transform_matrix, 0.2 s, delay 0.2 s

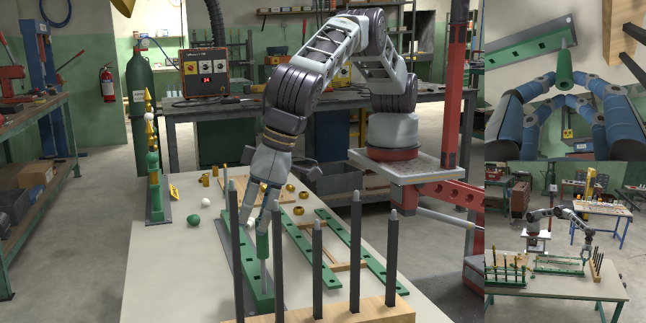R 866 537 186, 32 -8 -94, 26 97 0, 16, tips 18 -17 146, 18 16 146, -18 5 145, -18 -6 145. Base. Camera 1012 1269 505, -17 -95 -26, -98 19 -5
matrix: -0.911 0.262 0.319 0.866 0.248 0.965 -0.084 0.537 -0.330 0.002 -0.944 0.186; gripper: 0.016; thumb: 0.018 -0.017 0.146; index: 0.018 0.016 0.146; middle: -0.018 0.005 0.145; ring: -0.018 -0.006 0.145
base: 0.000 0.000 0.000

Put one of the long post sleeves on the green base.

matrix: -0.911 0.261 0.320 0.867 0.247 0.965 -0.083 0.537 -0.331 0.004 -0.944 0.121; gripper: 0.001; thumb: 0.018 -0.001 0.140; index: 0.018 -0.007 0.136; middle: -0.018 -0.015 0.134; ring: -0.018 0.014 0.134
